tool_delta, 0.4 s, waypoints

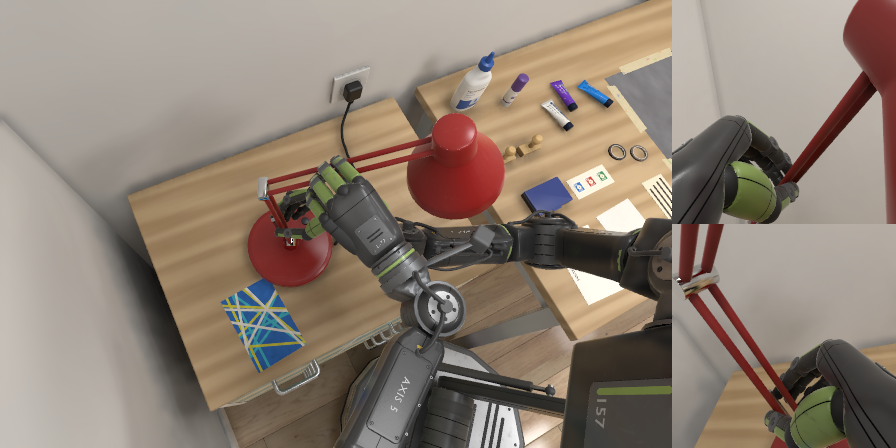R -16 763 285, -83 54 -17, -25 -8 97, 14, tips 18 32 123, 21 59 124, 5 63 124, -13 60 120, -28 62 109. L 61 558 288, -35 49 80, 56 79 -24, 0, tips 15 -38 123, 20 -55 125, 4 -51 124, -12 -50 120, -28 -53 110. Camera 1646, 10 93 35, 99 -11 0

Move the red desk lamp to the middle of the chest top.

R499500500501501500524t499484500i502517501m500516500r500514500l501514500 L500501499499500500523t500516500i499484500m500485500r500485500l500485500
